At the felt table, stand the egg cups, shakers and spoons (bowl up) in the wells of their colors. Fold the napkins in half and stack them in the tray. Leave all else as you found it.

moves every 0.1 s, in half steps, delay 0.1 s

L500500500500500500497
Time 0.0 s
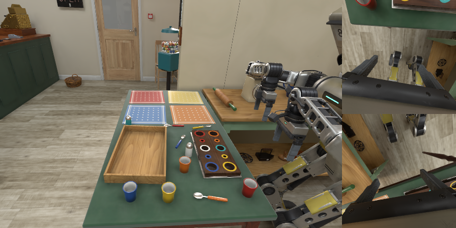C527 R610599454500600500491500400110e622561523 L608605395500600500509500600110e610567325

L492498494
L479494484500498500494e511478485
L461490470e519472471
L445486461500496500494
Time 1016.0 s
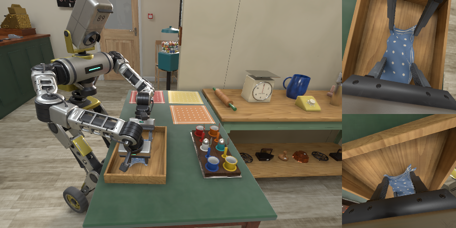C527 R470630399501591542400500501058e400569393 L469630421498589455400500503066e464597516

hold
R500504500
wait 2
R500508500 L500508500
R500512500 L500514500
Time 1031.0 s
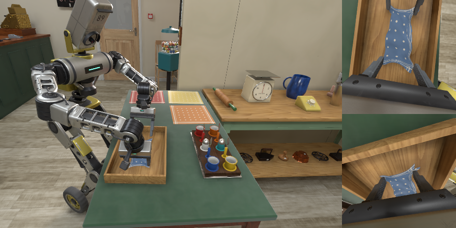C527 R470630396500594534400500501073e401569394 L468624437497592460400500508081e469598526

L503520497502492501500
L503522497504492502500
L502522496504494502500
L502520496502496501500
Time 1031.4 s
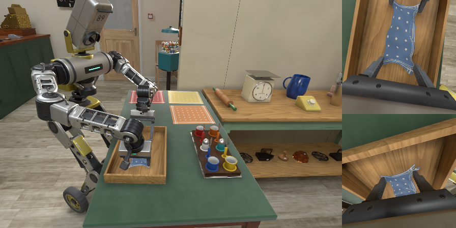C527 R470630396500594534400500501073e401569394 L468628437499592462400500503081e468599526

L502518496
L503514499
L503510499
L501508498
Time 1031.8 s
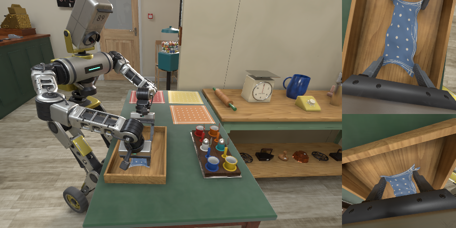C527 R470630396500594534400500501073e401569394 L468630437499592462400500501081e468601526

L501508498502498501500
hold
L503508499502500501500
hold
hold
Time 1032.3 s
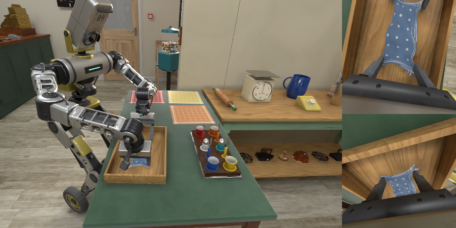C527 R470630396500594534400500501073e401569394 L468630437500592462400500501081e467601526

L501512498
L501518498
L501524498
R493540501 L503528499
R493542501 L503532499
L503534499
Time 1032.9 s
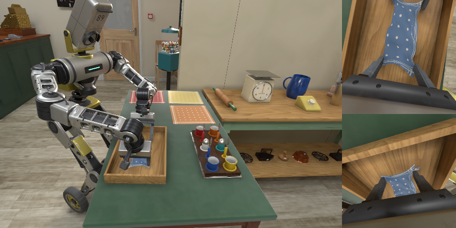C527 R470630396500594534400500501073e401569394 L468630437500592461400500501081e467601527

L503536499
L503538499
hold
R493544501
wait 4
L503540499
R493546501
L503542499
hold
hold
R493548501
R493548501501498507503 L503542499506500501503
R492548499 L502542501
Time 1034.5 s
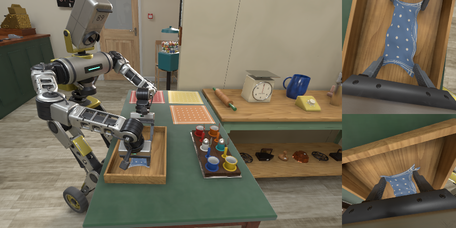C527 R470630396500594534400500501073e401569394 L468630436500592460400500501081e467601527

R493548497499500506500 L503544503
R493548495 L502544505509498500500
R492548492498500506505 L503544508509498500504
R493546491 L502544510509500500500
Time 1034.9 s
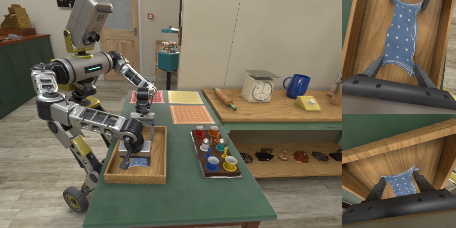C527 R470630396500594534400500500075e401569394 L468630436500592460400500501083e467601527

R491548490497500507500
L502544510511500500500
hold
hold
hold
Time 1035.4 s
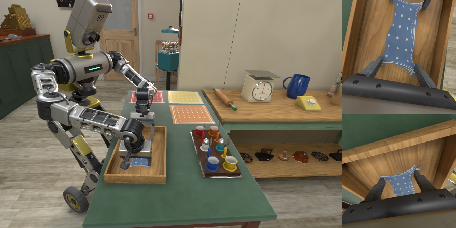C527 R470630396500594534400500500078e401569394 L468630437500592461400500501086e467601527

R491548490497500507503 L503546508511500500503
R492548488 L504546511512500498503
R491548485497500507504 L503548512
R491548485 L503548514512500498500
R491548485495502507504 L504548515512500498503
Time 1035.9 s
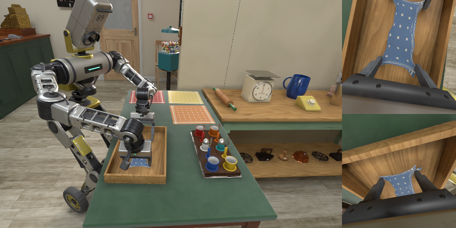C527 R470630396500594534400500500082e401569394 L468630437500592461400500500088e467601527

R490548483 L504548515513500499500
R490548483495500507500 L504548515
R490548483495500507500 L504548515
hold
